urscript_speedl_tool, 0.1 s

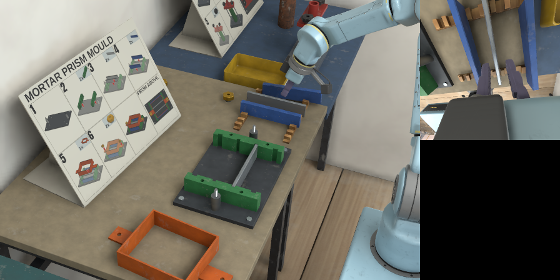R 224 1011 1476, -32 94 12, 39 1 92, 26. Camera 1893, 1 63 78, 100 -2 0

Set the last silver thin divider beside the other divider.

speedl(in_tool([-0.001, 0.001, 0.058, -0.02, -0.02, -0.06]), a=5)
rq_move(164)
